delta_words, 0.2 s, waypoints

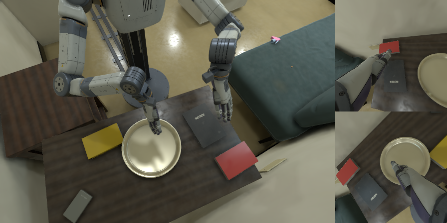R 25 613 253, 79 59 18, -37 69 -63, 28, tips 56 104 74, 26 140 101, 5 153 102, -17 145 98, -40 121 88. L 173 558 275, -37 93 -1, -74 -29 61, 29, tips 56 -104 74, 26 -141 100, 4 -153 102, -18 -145 98, -40 -122 85. Camera 790, 3 92 40, 100 -3 0

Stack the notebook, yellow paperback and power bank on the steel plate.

R right 59 down 16 away 8 tipnear 1 close 1t501499500i501503496r500500500l499502497 L right 15 down 32 away 4 tipnear 1 ccw 14 tipleft 10 close 1t501500501i500497496m500500500r500500500l500500500
